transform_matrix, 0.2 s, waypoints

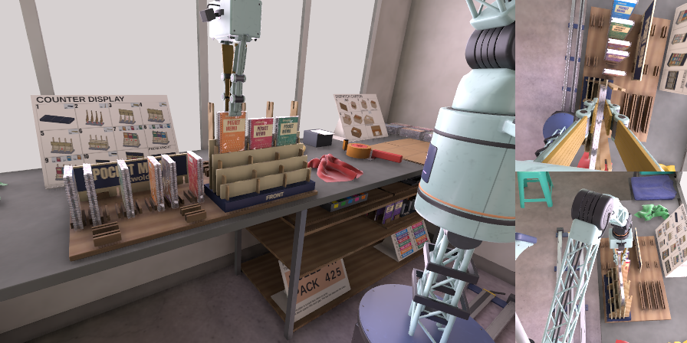R 649 396 273, 2 -2 -100, 87 -49 3, 15. Base. Camera 258 1009 354, 42 -84 -34, -89 -46 4
matrix: 0.493 0.870 0.021 0.649 0.870 -0.493 -0.015 0.396 -0.003 0.026 -1.000 0.273; gripper: 0.015
base: 0.000 0.000 0.000

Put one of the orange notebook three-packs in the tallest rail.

matrix: 0.493 0.870 0.019 0.648 0.870 -0.493 -0.007 0.396 0.003 0.020 -1.000 0.256; gripper: 0.012
